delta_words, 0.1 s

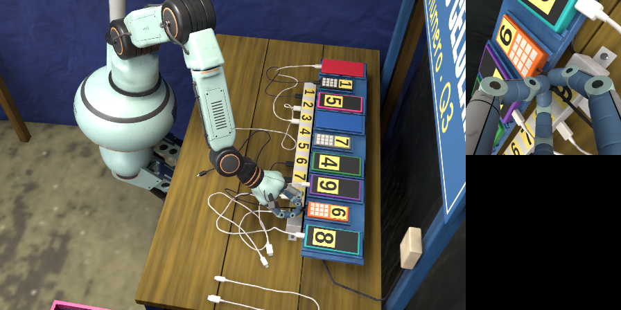R 162 1146 728, 76 63 -16, -61 78 14, 1, tips 0 0 140, 10 8 145, -10 7 145. Base. Camera 1232, -1 78 62, 100 1 0

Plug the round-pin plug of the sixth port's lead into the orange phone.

R right 17 down 3 near 2 tipright 1 open 21t500512492i470481475m531481474 B500500500
